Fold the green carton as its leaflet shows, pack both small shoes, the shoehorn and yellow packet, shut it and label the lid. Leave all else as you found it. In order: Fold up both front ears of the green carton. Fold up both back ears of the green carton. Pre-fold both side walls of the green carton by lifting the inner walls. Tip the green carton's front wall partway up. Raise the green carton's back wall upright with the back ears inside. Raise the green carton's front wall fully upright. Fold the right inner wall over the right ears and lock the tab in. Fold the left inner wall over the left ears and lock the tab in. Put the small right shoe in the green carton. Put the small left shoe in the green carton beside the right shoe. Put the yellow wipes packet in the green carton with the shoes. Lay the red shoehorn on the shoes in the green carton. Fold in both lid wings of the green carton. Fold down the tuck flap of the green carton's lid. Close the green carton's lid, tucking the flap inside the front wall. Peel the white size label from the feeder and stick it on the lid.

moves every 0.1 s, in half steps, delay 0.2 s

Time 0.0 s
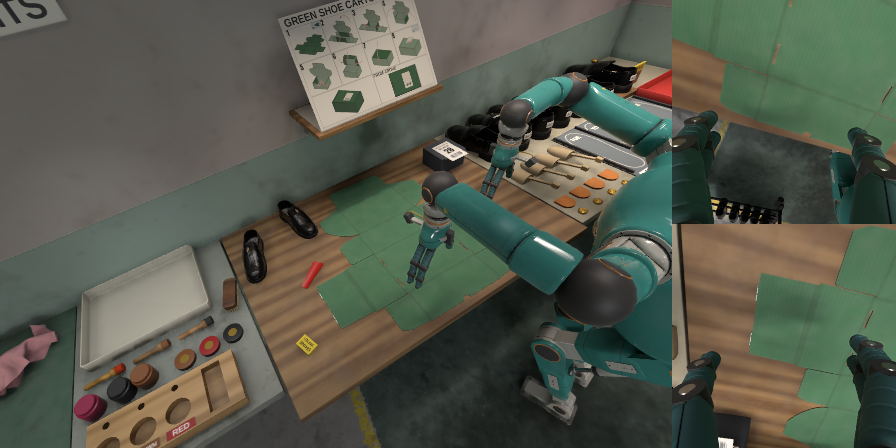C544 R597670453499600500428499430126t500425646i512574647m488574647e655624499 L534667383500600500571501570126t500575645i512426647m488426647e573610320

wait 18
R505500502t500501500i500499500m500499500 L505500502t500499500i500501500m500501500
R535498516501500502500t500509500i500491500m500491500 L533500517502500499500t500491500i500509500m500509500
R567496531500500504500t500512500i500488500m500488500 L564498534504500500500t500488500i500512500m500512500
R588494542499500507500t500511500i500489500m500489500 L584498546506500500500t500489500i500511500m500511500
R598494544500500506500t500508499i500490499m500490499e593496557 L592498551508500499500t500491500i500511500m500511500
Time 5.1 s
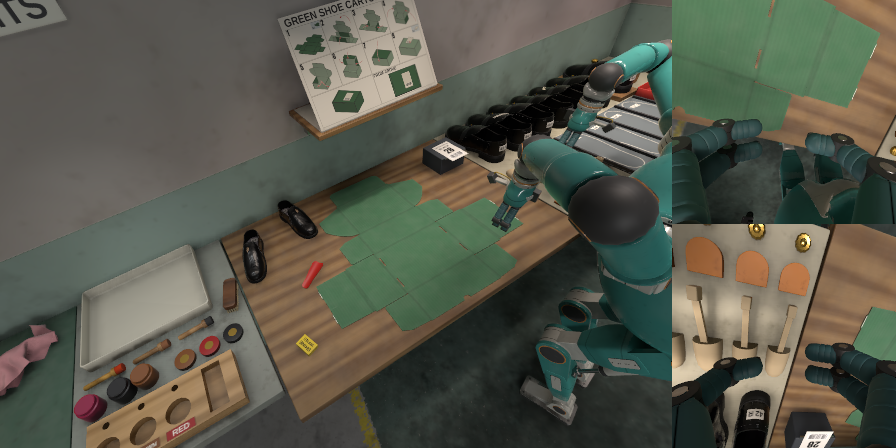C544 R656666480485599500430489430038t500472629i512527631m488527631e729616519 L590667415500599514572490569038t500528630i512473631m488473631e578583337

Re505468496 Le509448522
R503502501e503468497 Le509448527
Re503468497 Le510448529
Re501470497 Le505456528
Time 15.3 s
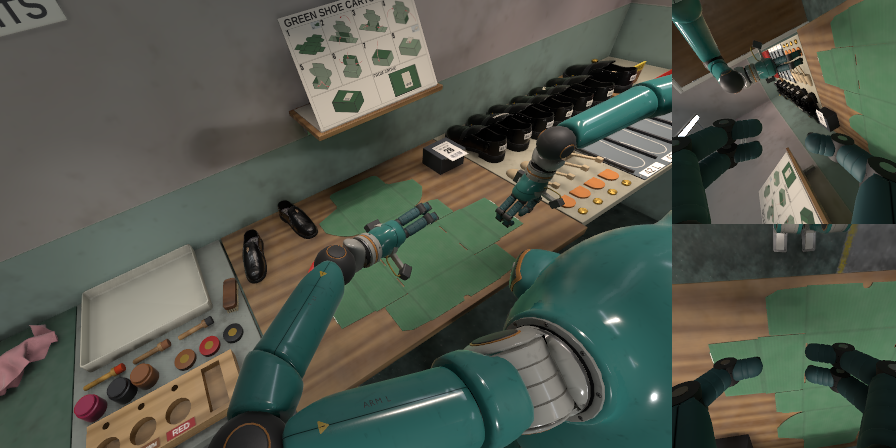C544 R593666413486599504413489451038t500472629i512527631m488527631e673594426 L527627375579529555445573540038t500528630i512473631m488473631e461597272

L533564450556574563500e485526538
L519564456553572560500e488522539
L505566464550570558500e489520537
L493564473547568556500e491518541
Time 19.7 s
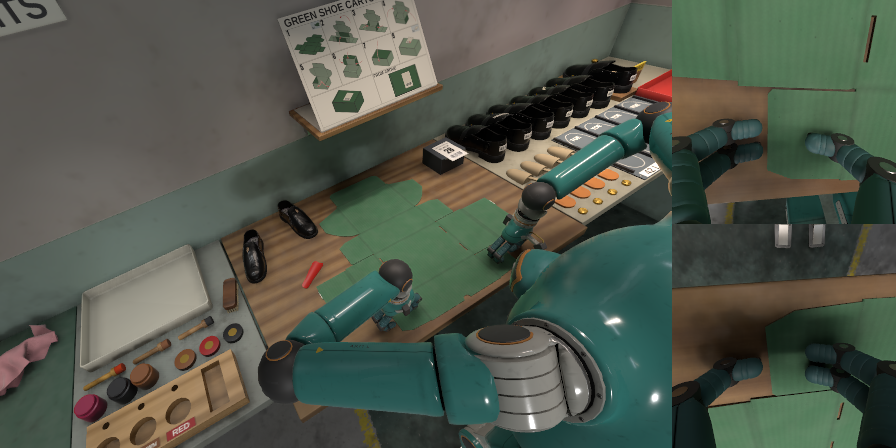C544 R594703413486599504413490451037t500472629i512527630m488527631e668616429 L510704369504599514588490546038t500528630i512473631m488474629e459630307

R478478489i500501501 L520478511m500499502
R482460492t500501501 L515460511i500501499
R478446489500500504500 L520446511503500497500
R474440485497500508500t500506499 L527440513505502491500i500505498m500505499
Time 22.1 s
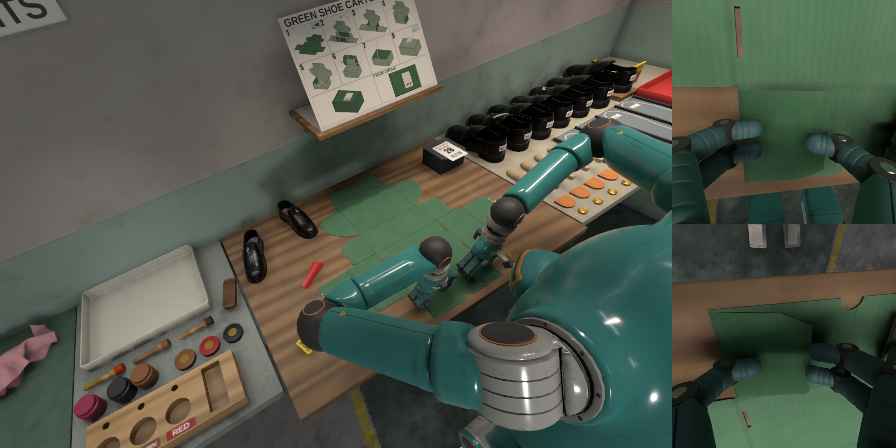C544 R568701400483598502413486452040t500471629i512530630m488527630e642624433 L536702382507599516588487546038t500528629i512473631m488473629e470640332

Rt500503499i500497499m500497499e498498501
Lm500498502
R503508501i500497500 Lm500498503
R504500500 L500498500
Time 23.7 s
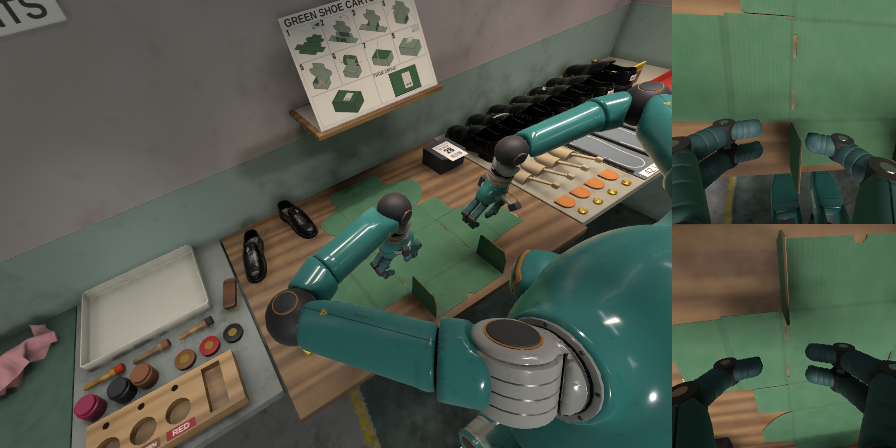C544 R575675429486599504413489452038t500472630i512527631m488527630e656604432 L508675394504599514588490547038t500528630i512473631m488473630e461620325

R466514602e459516506 L432512586
R466516602 L434516586500500500500
R465510603 L434510586
R467514600 L435514583
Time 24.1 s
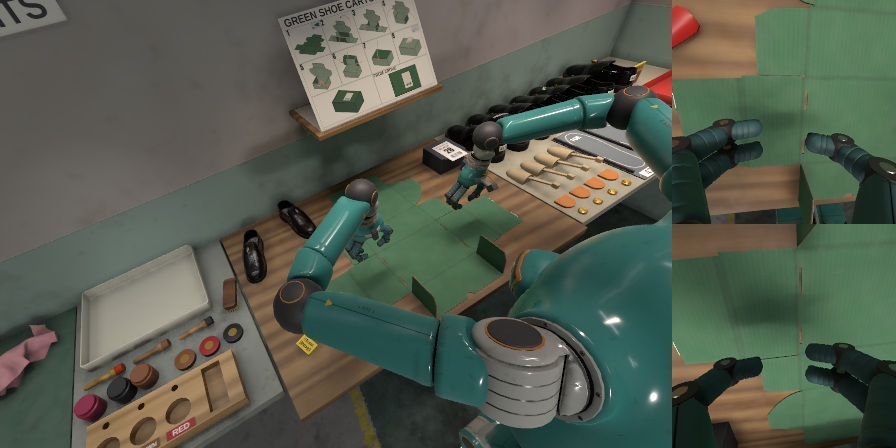C544 R568677451486599504413489452038t500472630i512527631m488527630e648607434 L493677412504599513588490547038t500528630i512473631m488473630e465621333

R470512590 L442510574
R478510572 L455510559
R487506542 L475506534
hold
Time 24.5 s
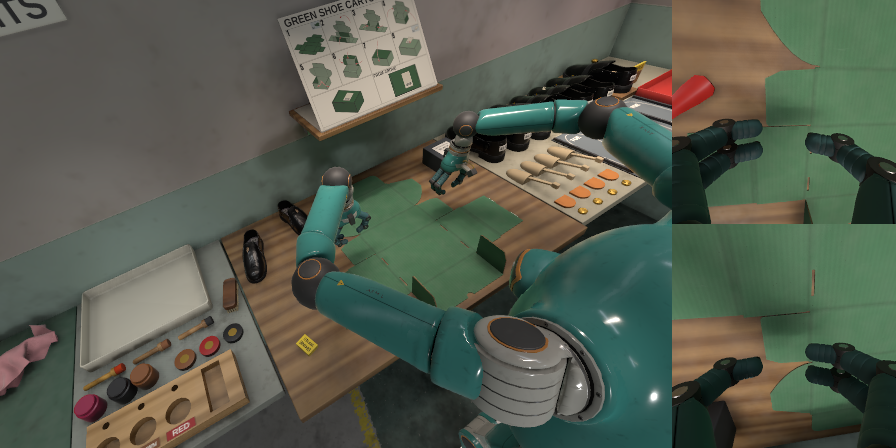C544 R561679470486599504413489452038t500472630i512527631m488527630e636612434 L480680427505599513588490547038t500528630i512473631m488473630e473621345

hold
L500500500
hold
hold
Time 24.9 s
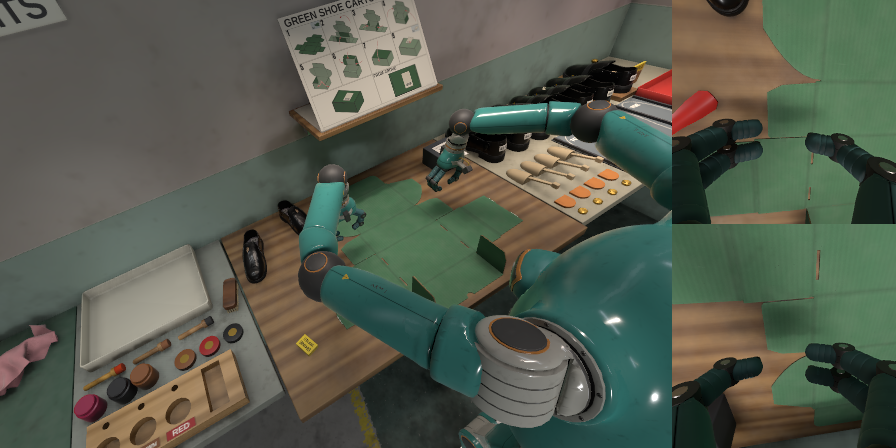C544 R561679472486599504413490452038t500472630i512527631m488527630e634612434 L479680428504599514588490546038t500528630i512473631m488473630e474621346

R500500500
hold
R501516502 L502516499
R502544506500498500500 L501546497500498500500
R505570507499496498500e488532498 L502572495500496500500
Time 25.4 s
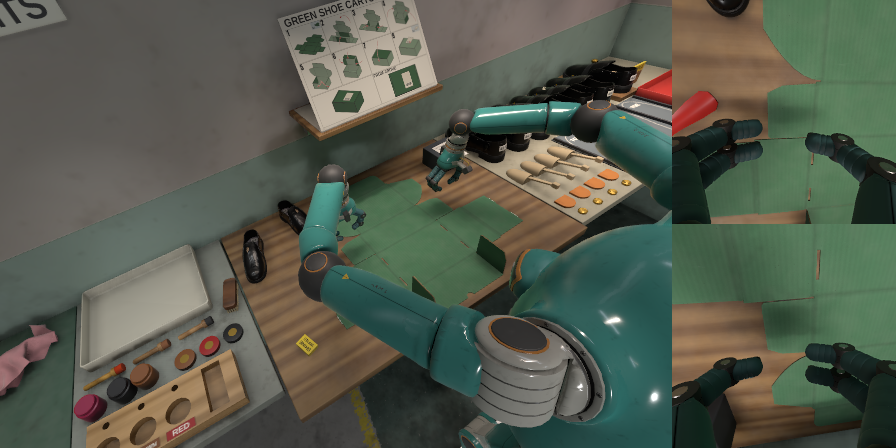C544 R561680472486599505413490452038t500472630i512527631m488527630e634613434 L479680428504599514588490546038t500528630i512473631m488473630e474622346

R504578509500496500500e488536496 L502580495500496500500
R503568507e488536496 L503570497
R504552505e492528497 L501552497
R503540501 L499540498
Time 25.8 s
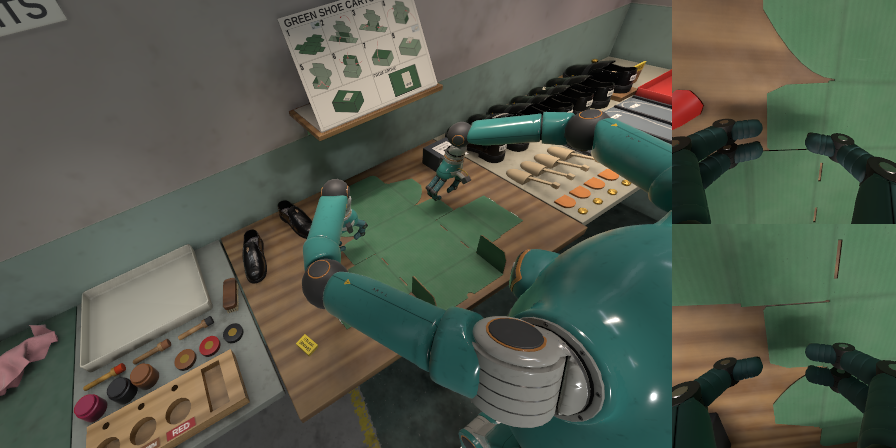C544 R561694474486599504414490450038t500472630i512527631m488527630e632620433 L480695427504599514587490548038t500528630i512473631m488473630e475629345

R500538500 L499538498
R500528500 L500528500
L500514500500498500500
Lm500499501
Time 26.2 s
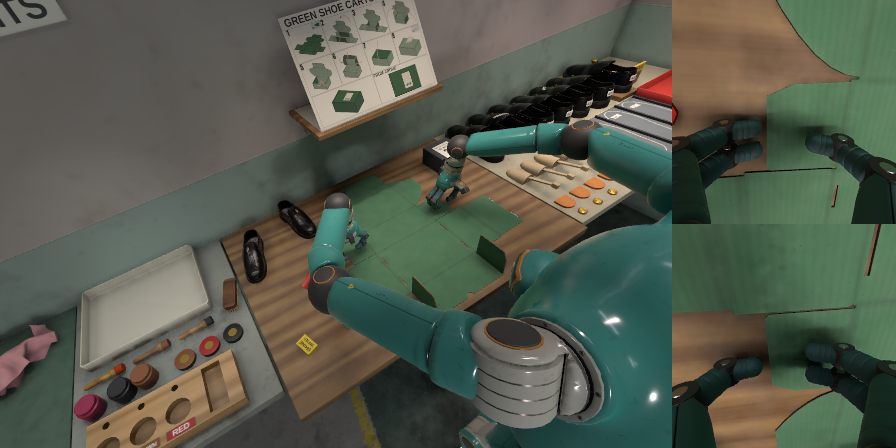C544 R562703474486599504414490450038t500472629i512527631m488527630e630625432 L480704427504599514587490548038t500528630i512473631m488473630e476633346

hold
Lm500499502
R495504498 L506502504
R485500491 L517500510m500498503
R480488489 L522488512
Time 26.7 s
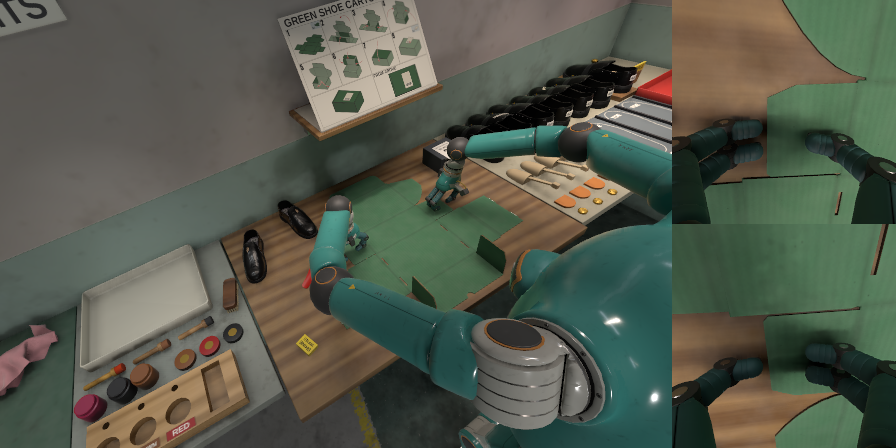C544 R562703474486599504414490450038t500472629i512527630m488527630e630625432 L480704427503599514587490549038t500528630i512473631m488474629e477633346

R484470492i500501501 L516470508
R481450491499498503500i500501500 L517452510503502497500i500502499
R475438486496498506500 L523440514504502494500m500505499
R468440481493498509500t500505498 L531442518507502491500m500508498
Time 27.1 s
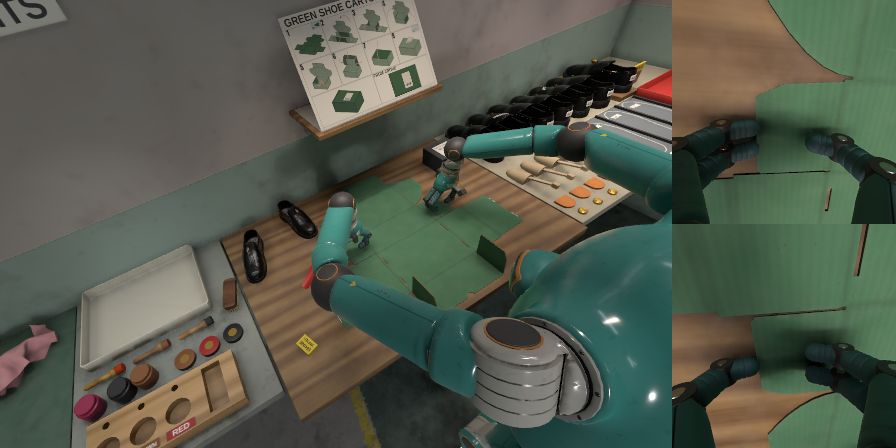C544 R559699473486599504414490450041t500468631i512527631m488527630e629622433 L483700429503599513587490549042t500528630i512472631m488467633e477631347

R462446477493498514500t500506498 L539446521509502485500m500511497
R454456473490498517500t500508498 L545454525509502481500m500515496
R448468469487498521500e496494502 L553464530512502478500m500517496
R445482466484496524500t500507500e496506500 L561482533514502475500m500517496
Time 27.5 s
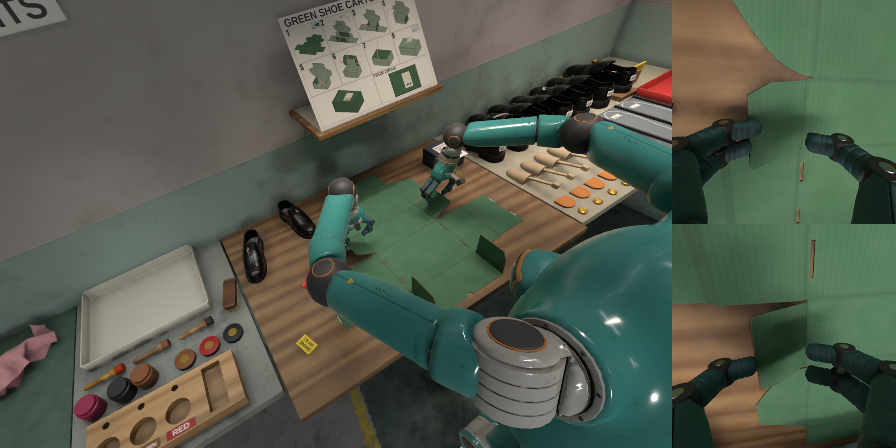C544 R553687470479598500416482449042t500468630i512527631m488527630e630618433 L488688432510598518586482547043t500528630i512473630m488463633e476627347

R446496468485496526500t500504501e495520498 L561498533513504473500m500512499
R448510469486498523500t500500502 L556514531512504476500
R451526470489498520500t500497503 L551524529513502479500m500499504
R458538476492498516500t500496503 L542538524511500485500m500495505
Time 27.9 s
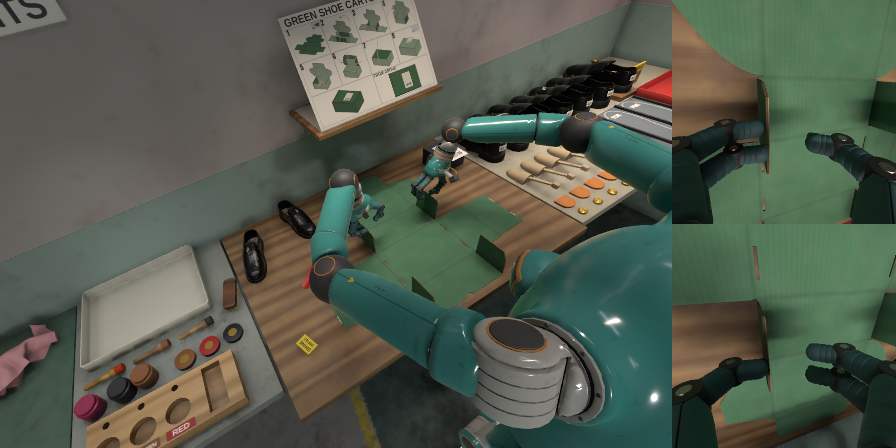C544 R542682463463592490421463450031t500479626i512527631m488527630e628621432 L500684439527593526583464543033t500528630i512474630m488483626e479630350

R469548482494500511500t500496503 L531548518507500491500m500494504
R485552491500500500500t500496502 L516552508500500500500m500493503
R499544498508502488500 L502546499494498511500m500493502
R503522503508502488500t500497501 L496522500494498511500m500493502
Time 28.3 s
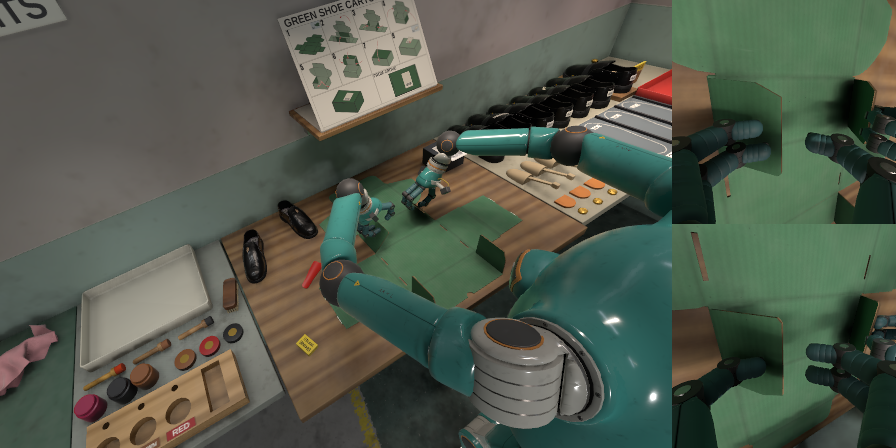C544 R534691458455588485425454452036t500474630i512527631m488527630e624629430 L508692443535588531579454540035t500528630i512473630m488479630e483636351

L496506500m500494501
Rt500498500 Lm500495501
R500500500t500498500 L500500500
R501504502501500497500 L498504501499500503500m500497500
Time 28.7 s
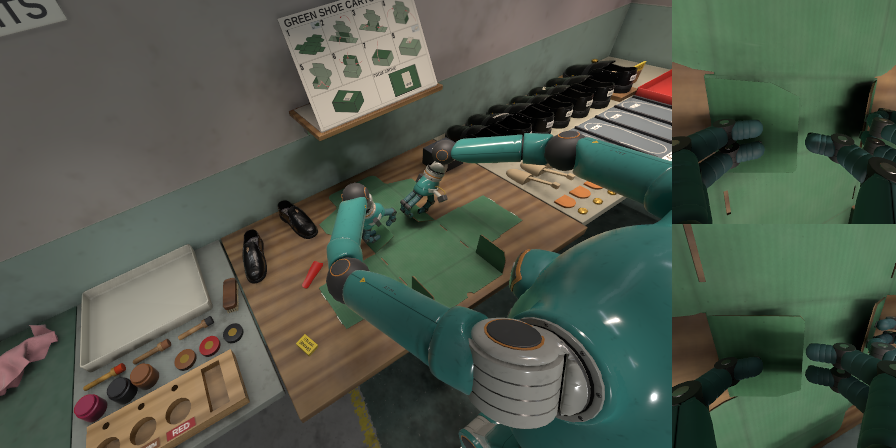C544 R535695459461591489423460451038t500472630i512527631m488527630e622628430 L507697443530591528581460542038t500528630i512473630m488473631e484636353

R503508503502500495500t500499500 L497510499498500505500
R508516503507502486500 L493518494493498514500
R513522505514502475500 L488522492486498525500
R511526506516502472500i500498499 L491524495484498528500m500499501
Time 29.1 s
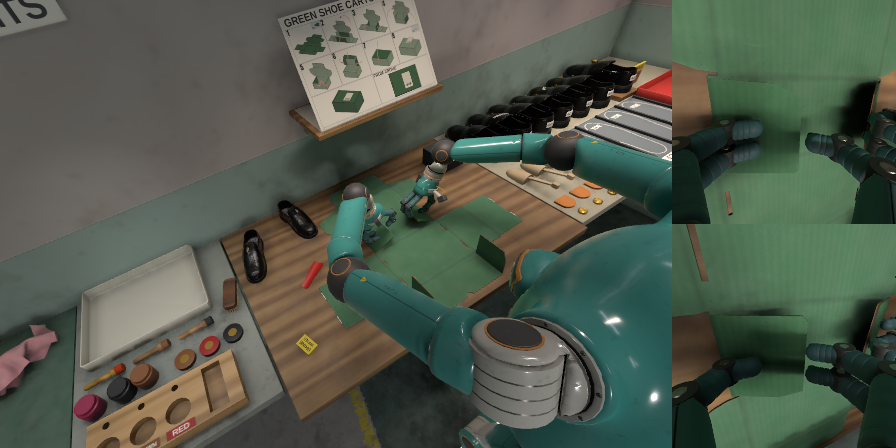C544 R535696459463592490421463450039t500471630i512528631m488527630e621628430 L507698443527592527582463543039t500528630i512473630m488472631e485636353

R506528504515504474500 L498526501485496526500
R503522503510504483500i500496499m500498500 L503520501490498517500m500500501
Rt500499501i500495499
R503510503501500497500t500500501
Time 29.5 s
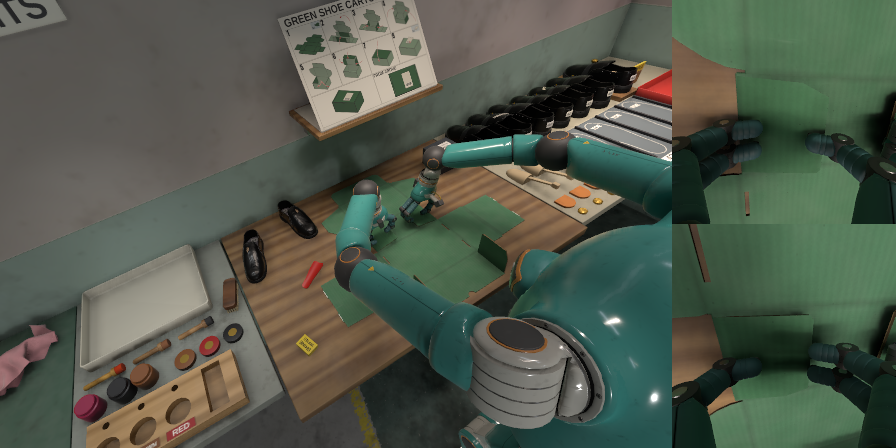C544 R537701460481598501415484449040t500472629i512530631m488528631e613626427 L505702442508598517586484548038t500528630i512473630m488473629e491633359

Ri500494500
R503508503 L501506502500498500500
R506482504i500493500 L500480500m500498503
R509448507501500497500 L497446497500500500500
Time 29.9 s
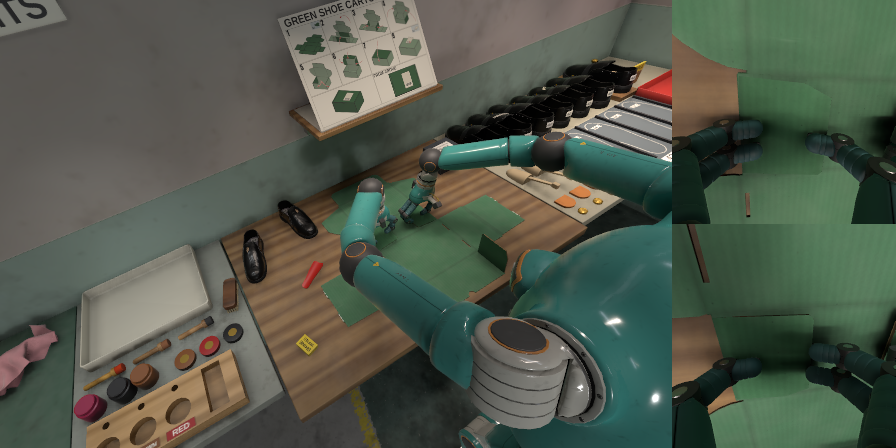C544 R537701460483598502415486449040t500471629i512530630m488527631e612626427 L505702442507599516587486548038t500528630i512473630m488473629e491633360

R508412510i500494499 L490412497499500503500m500500501
R509400505501500497500i500497499e515438511 L491402493499500503500m500501499
R523412497501500497500i500502500e527440513 L490412480499500503500m500502499
R538426493501500497500i500504501 L485424463499500503500
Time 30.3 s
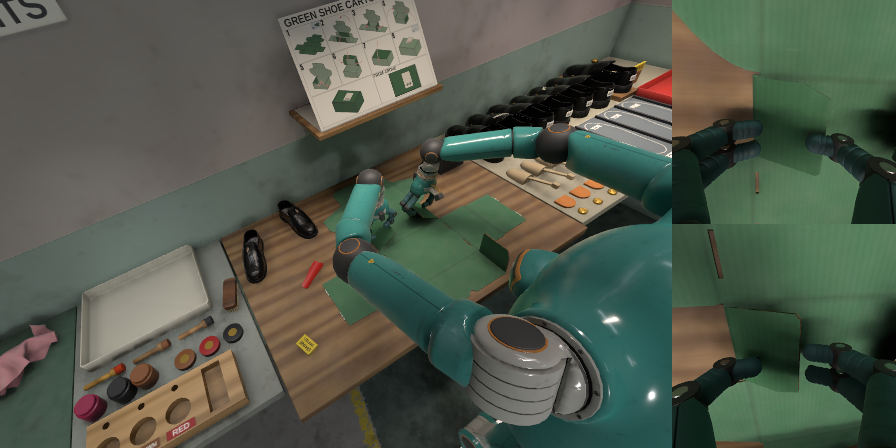C544 R539688461484599503415488449036t500471630i512523630m488527631e616617430 L503689441505599515587488548039t500528630i512473630m488471632e487625359

R563450485 L481448439
R583478475499500498500 L478480414
R596496476i500501500 L471498404497500499500
R599502483497500497500 L464500407497500499500
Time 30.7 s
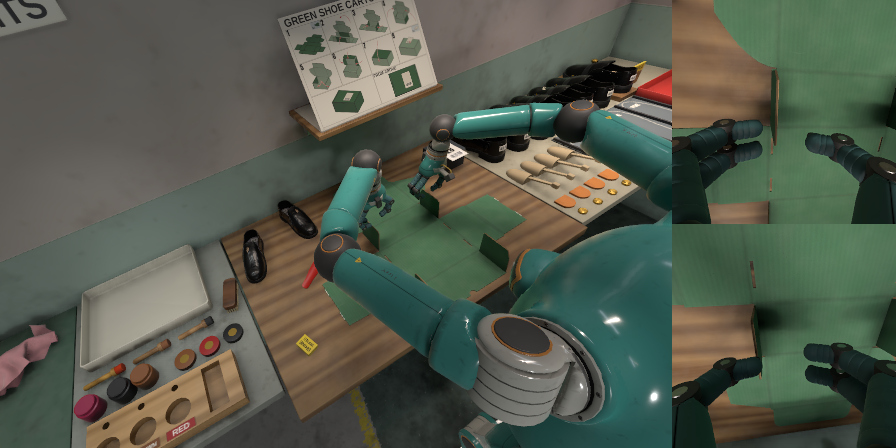C544 R549674459485599504414489449038t500472630i512526631m488527631e631608433 L500676431504599515587490549038t500528630i512473630m488473631e475619348

R601508493495500498500 L455508411495500498500
R600512502492500497500e584492494 L446514416494500496500
R599514509492500497500e578492490 L441514420491500495500
R598516512492500497500e572494486 L438516422491500495500
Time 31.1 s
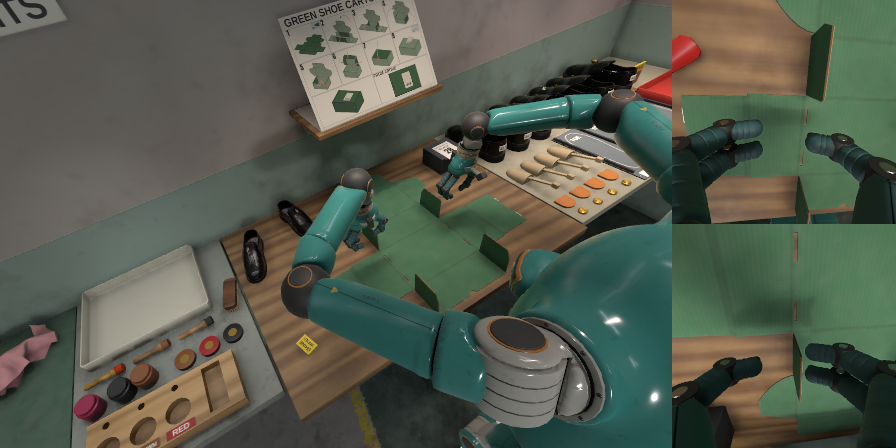C544 R571675456487599503414490450038t500472630i512527631m488527631e652607433 L492676411504599513587490549038t500528630i512473630m488473631e464619330

R598516512494500496500 L438516422494502496500
R598518512494500496500 L440516421494500496500
R589516511494500496500 L447514429494500496500
R571512510494500496500 L455512443495500498500
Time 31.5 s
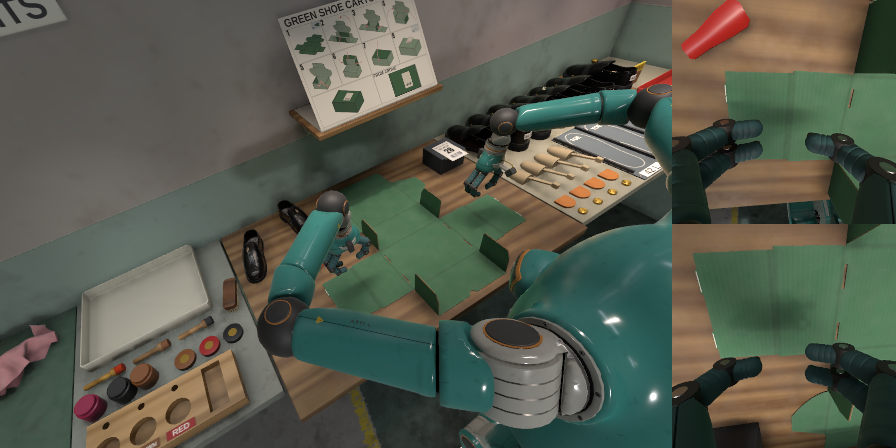C544 R592678459489599498414489450038t500472630i512527631m488527631e667606429 L478679394508599508586489549038t500528630i512473630m488473631e458617314

R542506507 L473508466
R516504502 L488504487
hold
hold
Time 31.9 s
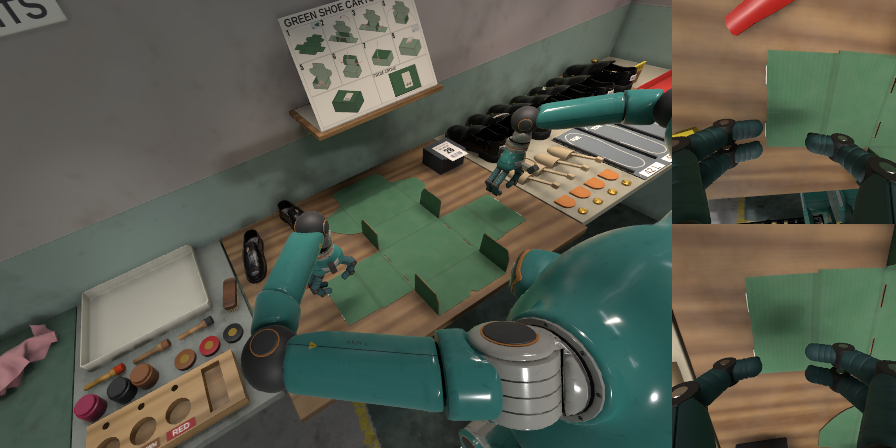C544 R605680460491599495414489451038t500472630i512527631m488527631e674605427 L471681383509599506586489550038t500528630i512473630m488473631e456616306

R509528505 L500528504
R518556508 L500558506498502501500
R523574508500502500500 L501574508
R522572511500502500500e498526501 L501570508
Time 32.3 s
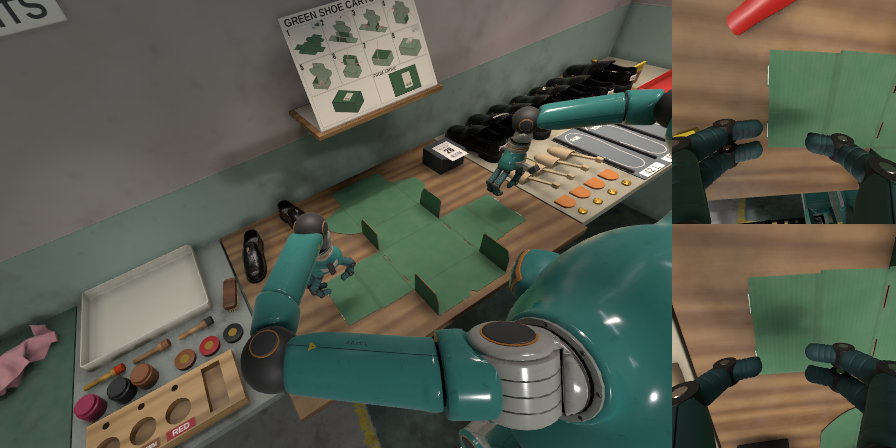C544 R606684461491599495414490450038t500472630i512527631m488527631e674608427 L470685384509599505586490549038t500528630i512473630m488473631e457619307

R516560507 L502560504
R506544504 L500546500
R502538499 L500536500
R502534499 L501534502
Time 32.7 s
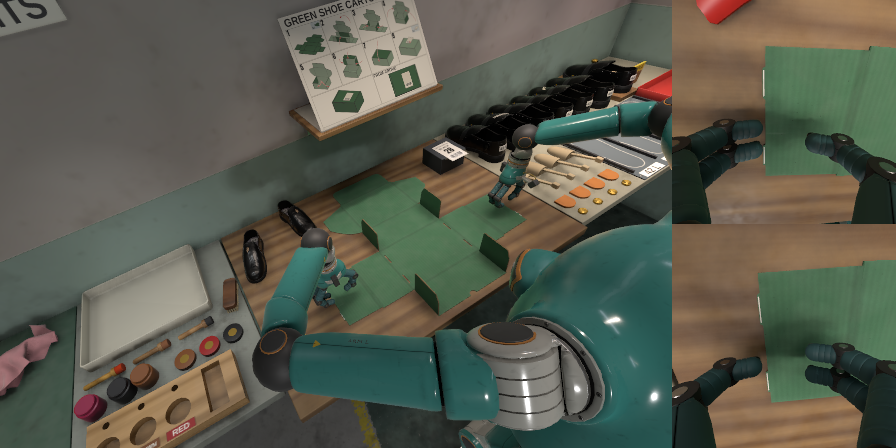C544 R610698462491599495413489451038t500472630i512527631m488527631e673613427 L471699385509599504587490549038t500528630i512473630m488473631e458625310

R500520500 L501520502
L500506500
hold
L500504500
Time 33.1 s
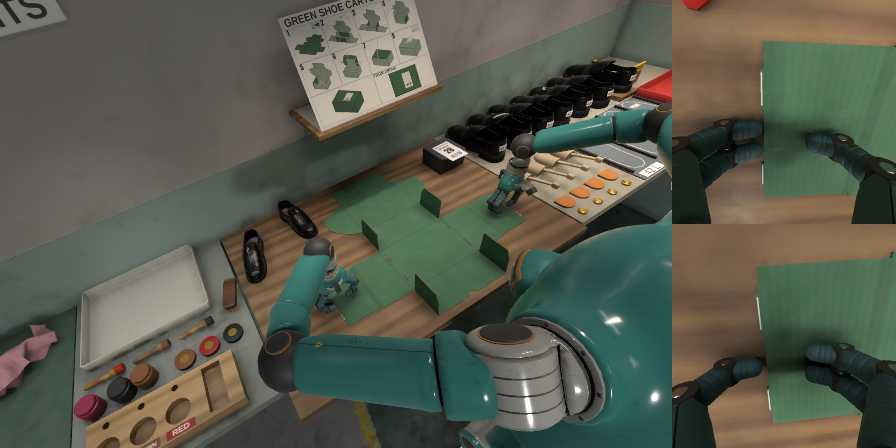C544 R610703463491599495413490451038t500472629i512527631m488527631e672616427 L471704385509600505587490549038t500528630i512473630m488473630e459627310

R497502499t500504501i500495500m500496500 L502502499t500496500i500503501m500504501
R491494495t500502500i500498499m500498499 L508494503t500498499i500501500m500501500
R484482492t500507498i500494498m500494498 L515484509t500493497i500505498m500505498
R484464493t500511495i500491496m500491496 L515466511t500492496i500507497m500507497
R481450491499500503500t500514493i500491496m500490496 L517450510501502497500t500494498i500507498m500508498
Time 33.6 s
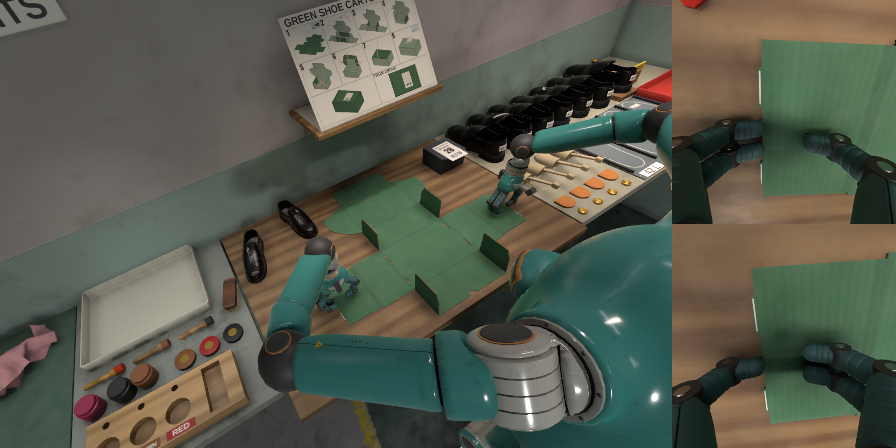C544 R609702462492600495413490451034t500472630i512524630m488524630e672615428 L472703385508600504587491549035t500525629i512473631m488473631e459627311

R472440485498500505500t500515494i500493498m500493498 L527440513502502495500i500508497m500509497
R461438479496500506500t500512495i500498500m500498500 L536436520504502494500t500499500i500509497
R450440473493498509500t500503501i500506504m500506504e493474503 L547440526504502490500t500499500
R441446468493498514500t500502502 L556446531507502486500t500502500i500506498m500507498
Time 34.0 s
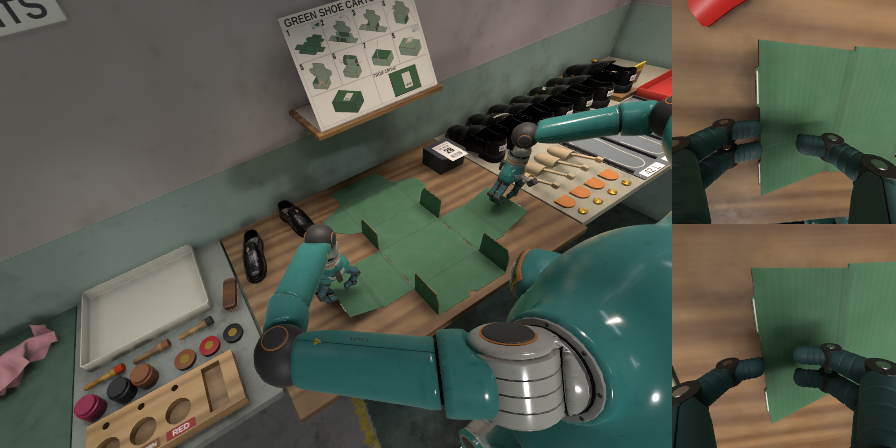C544 R606690460490599495413489452022t500476628i512515627m488515627e673610427 L474691387509599505587489549029t500519627i512473630m488473630e458622311

R436456466489498520500m500506503 L564456534511502478500t500505502i500503500m500503500
R435468464485498526500t500503503 L566466535515500472500t500504501i500502501m500503501
R439484467482500531500i500501500 L561482533517500467500t500501501i500502502
R447500472481500532500t500501504 L553500528517500467500t500499500m500502502
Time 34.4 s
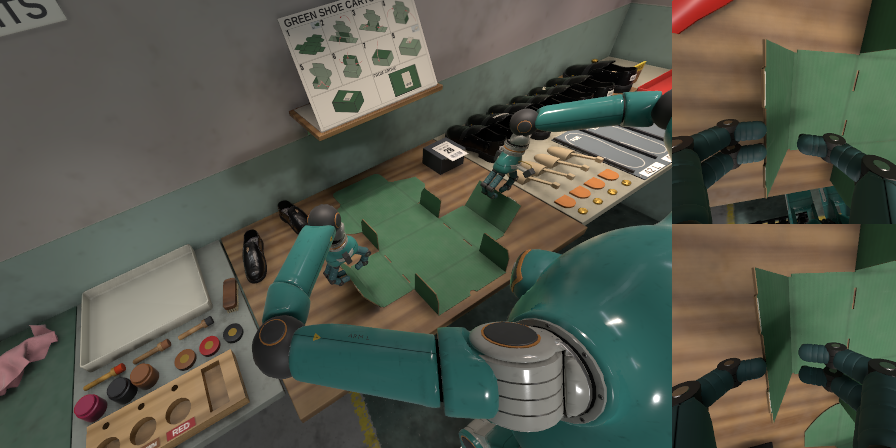C544 R595678454478597488416474453027t500478627i512521631m488521631e673607427 L486680394522597513584475547028t500522628i512478628m488478628e458621313

R470526484484500528500t500498505 L531528518515500472500t500497500i500502502m500502502
R490552496487500521500t500495506 L511554506511500478500t500501502i500497504m500497504
R498562501492500512500t500495504 L503564501507500486500m500495503
R500552500t500497501e496524500 L501552502t500502501i500497502m500496502
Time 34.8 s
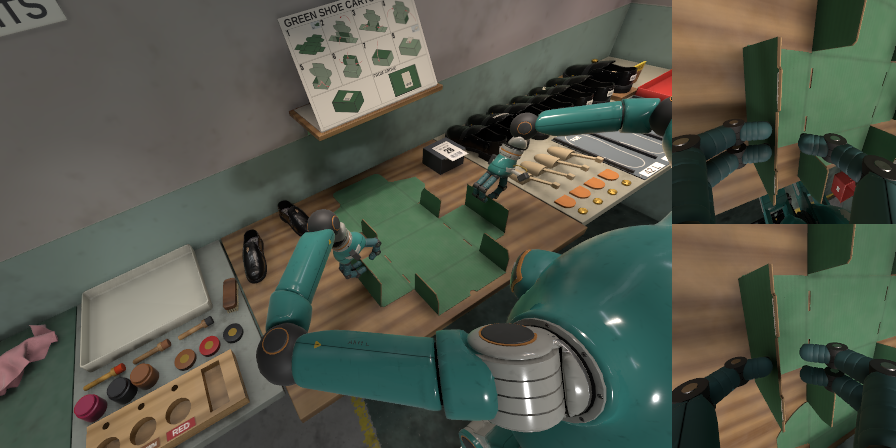C544 R587683450460589477422454457026t500479631i512522631m488522631e674614427 L493684398540589522577454544024t500521628i512480629m488480629e459628311

R501534497t500498500e496512500 L502534499i500498501
R499514498t500499499e498504501 L502514499m500500501
Rt500500499 Lm500501500
Rt500501498
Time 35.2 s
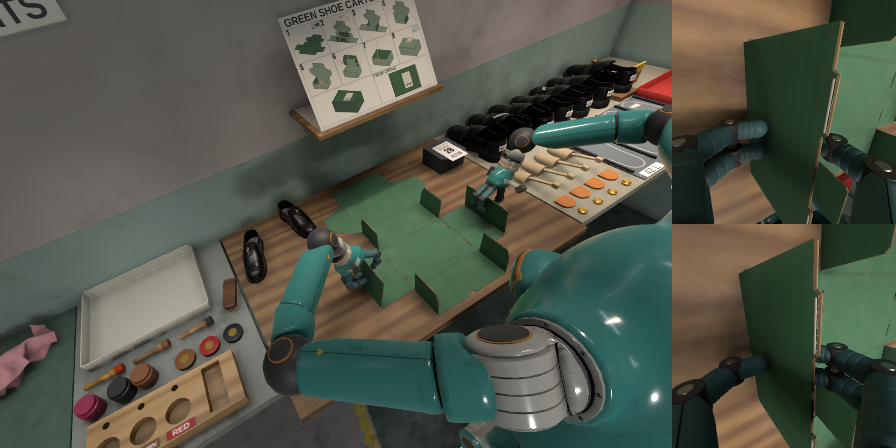C544 R587690450458588476423452457030t500475632i512522631m488522631e674617427 L493691398542588524577452543029t500523629i512477631m488477631e460631310

Rt500502498i500496500m500496500 L500500500t500496500m500501499
R501502502i500495500m500495500 L498504501t500495500
R504506505501500502500i500495500m500495500 L496506500
R506508504i500495500m500495500 L495508498i500501499
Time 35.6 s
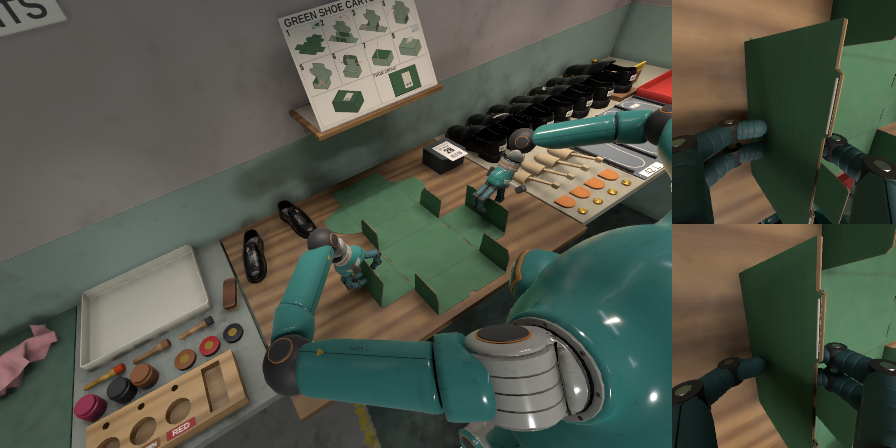C544 R588690450458588476423452457027t500475630i512519631m488519631e674617427 L493692398542588523577452543027t500520629i512477631m488477631e459632310

R506508504i500495500m500495500 L495508498501500497500t500498500
R506508504498500501500t500503499i500499499m500499499 L495508498
R504508505t500504499i500499499m500499499 L495508498t500502500i500501500m500501500
R502502504t500506499i500498499m500498499 L497502499t500501499i500503500m500502500
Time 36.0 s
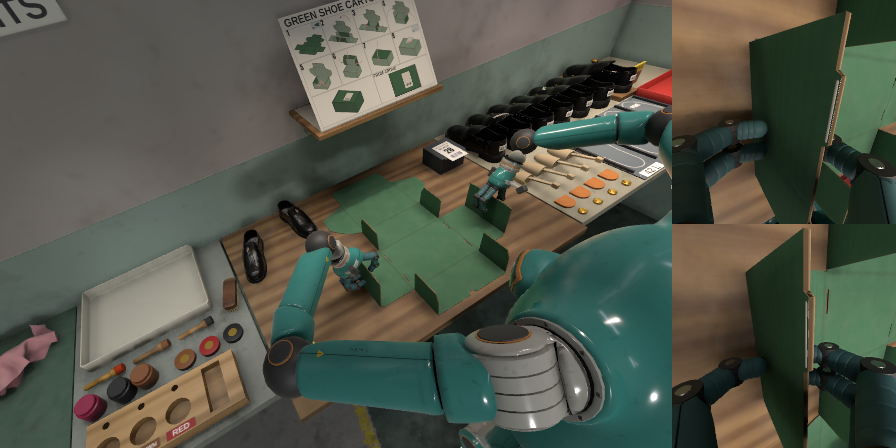C544 R589692451457587476424451458021t500476629i512514631m488514631e674618427 L492693397543587524576451542023t500517629i512477630m488477630e459632309

R498492501 L503492501t500500499m500503500
R491474495502500499500 L510474504499500503500i500503499m500503499
R483458490504500494500t500503499i500498500m500498500 L519460509496500506500
R474448485506500489500t500503499i500498500m500498500 L527450513492500512500
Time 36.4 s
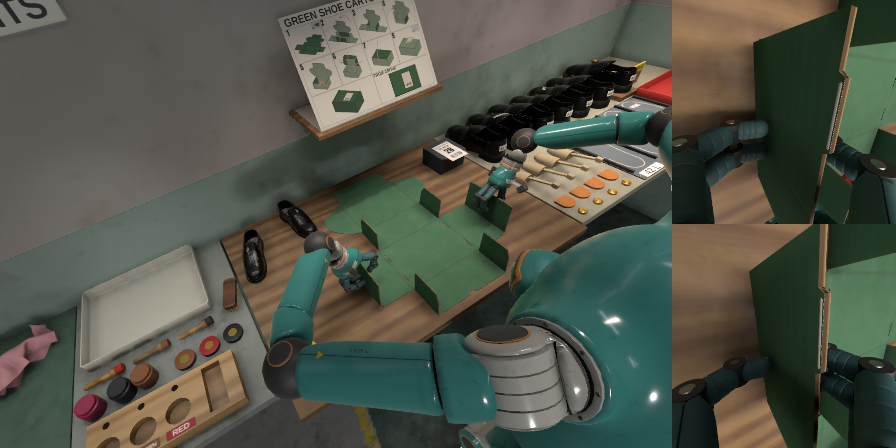C544 R589690451457587476424451457015t500481629i512513630m488513630e674617427 L492691397542587524576451543022t500518629i512479630m488479630e459631309

R467446483508500484500 L531446518492500516500i500502500
R461448479509500481500t500503499i500498500m500498500 L537446522491502519500
R456452477511498480500t500503500i500498500m500498500e451462518 L542450524489502520500
R453456474511498480500t500503500 L548456528489500520500t500499500m500502500e520466570
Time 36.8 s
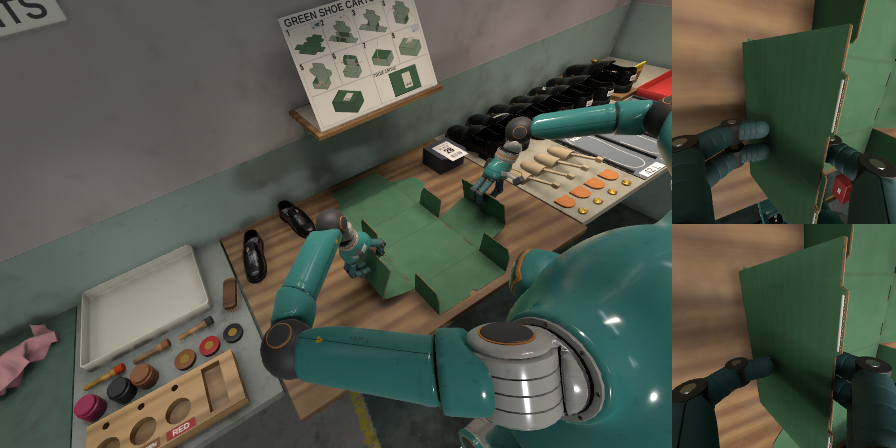C544 R583679448467593482419462455012t500482628i512511629m488511630e669610429 L498680400533593518581463545021t500517628i512479630m488480630e460625318

R450462473509500481500t500504499i500497499m500497499 L551462529489500520500i500503499
R447468472509500481500 L553466530490500517500
R445476471509500481500t500505498i500496498m500496498 L555478529490500517500
R441480468509500485500t500504499i500497499m500497499 L556482531492500516500t500499500i500502500m500501500
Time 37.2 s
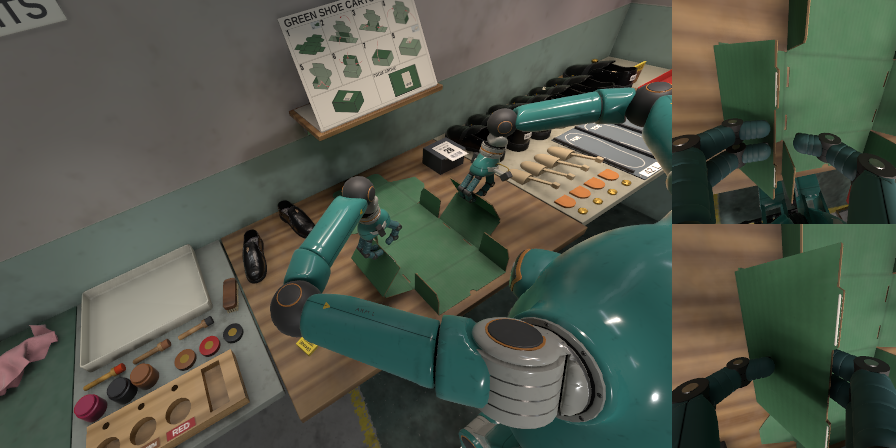C544 R573670442481598489415478452010t500483629i512510630m488510630e656604432 L509671406519598510585478547019t500517628i512481630m488481630e465619333

R441486468508500488500t500501502i500504502m500504502 L557486533493500514500t500498499i500502500m500502500
R445494471506500489500i500505502m500505502 L554494532493500509500t500498501i500504501m500504501
R450500473503500492500i500505501 L548500528497500508500t500498501
R469502482t500501501i500502500 L528502516i500504501m500504501
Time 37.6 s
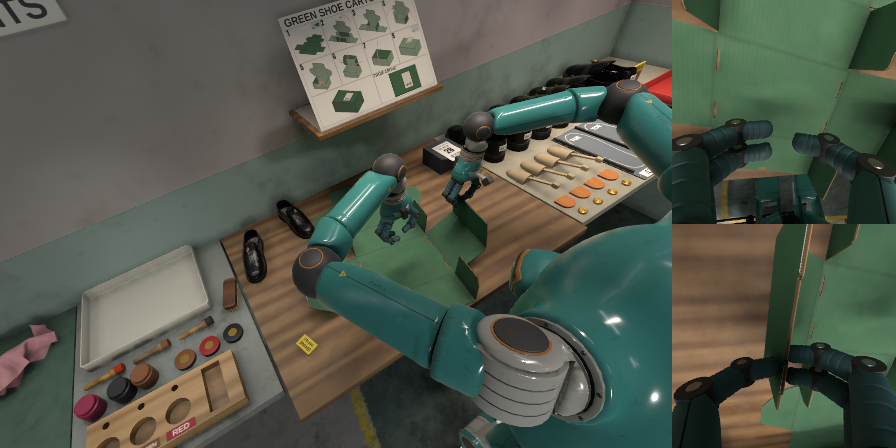C544 R560667435491599495413490451007t500486629i512511630m488510630e640602433 L521669413509599504587490548015t500515628i512483630m488483630e475616348

L510500504t500498499i500502499m500502499
L500500500500500500500t500493496i500506497m500506497
Lt500499499i500502499m500502499
R500502500500500500500 Lt500497499i500504499m500504499
